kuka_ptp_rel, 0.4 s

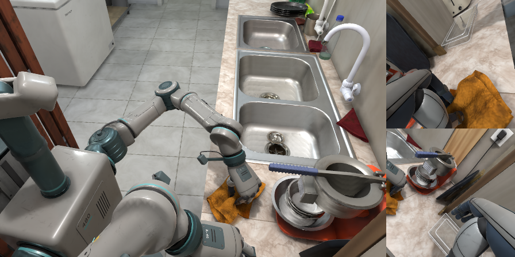R joints 155 43 68 104 87 93 -164, 460 -87 212, 0 -1 -100, 97 24 -1, 93, tips 15 -10 122, 21 103 119, 4 105 123, -13 105 119, -28 102 98. L joints 105 67 93 115 78 77 164, 504 146 23, 0 -1 -100, -72 70 0, 7, tips 19 -26 121, 21 -48 119, 4 -47 123, -13 -48 120, -27 -50 106. Torso joints 594. Camera 454 -269 725, -15 69 -71, 98 22 0

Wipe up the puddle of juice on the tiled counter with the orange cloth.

R: PTP_REL {A1 -0.12, A2 0.06, A3 -0.05, A4 0.12, A5 -0.05, A6 -0.16, A7 0.12}
L: PTP_REL {A1 -7.45, A2 -9.24, A3 8.04, A4 -1.00, A5 -8.20, A6 3.12, A7 7.65}
L: GRIP(0.0)
SET_torso({t1 1.1})
